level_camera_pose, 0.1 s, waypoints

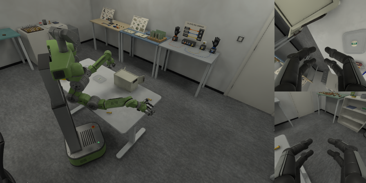R 193 969 910, 82 54 19, 23 0 -97, 40, tips 18 -28 147, 18 28 146, -18 28 147, -18 -28 146. L -260 990 1654, 7 86 50, -84 32 -44, 23, tips 18 19 147, 18 -19 147, -18 -19 147, -18 19 147. Base. Camera 1202, 4 64 77, 100 -6 0
R548742477582554519523500403040t500500500i500500500m500500500r500500500 L435747664507586550416532456023t500500500i500500500m500500500r500500500 B500500500

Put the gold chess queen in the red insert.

R548742478582554519523500403040 L442747650510588546411528465021i500501500m500501500
